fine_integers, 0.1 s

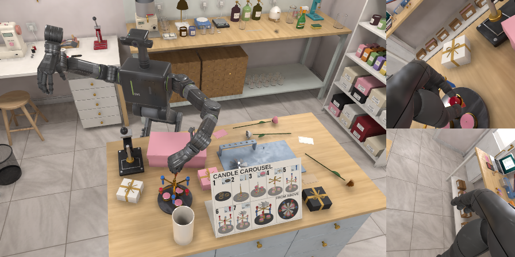R 481 -248 454, 0 0 -100, 100 0 0, 96, tips 15 -12 123, 21 106 124, 4 106 125, -13 107 122, -28 104 102. L 601 339 141, 2 -3 -100, -42 91 -3, 4, tips 15 -33 124, 15 -60 126, 6 -44 65, -10 -42 58, -22 -41 53. Base. Camera 1431 575 1186, -73 -14 -67, -21 98 2
48108,-24817,45388,22214,22205,18,9600,1494,-1203,12307,2112,10563,12425,394,10632,12533,-1255,10667,12163,-2815,10435,10223,60123,33923,14079,-6687,30525,-495,406,1550,-3307,12443,1545,-6039,12591,626,-4387,6457,-1013,-4228,5828,-2192,-4133,5282,0,0,0

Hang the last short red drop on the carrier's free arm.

48096,-24810,45394,22204,22194,27,9600,1492,-1200,12307,2112,10562,12425,393,10631,12533,-1256,10666,12164,-2816,10434,10224,60146,34010,13841,-6703,30521,-497,0,1631,-4055,12240,1665,-5283,12348,621,-4393,6480,-1016,-4223,5830,-2160,-4136,5291,1,0,-1
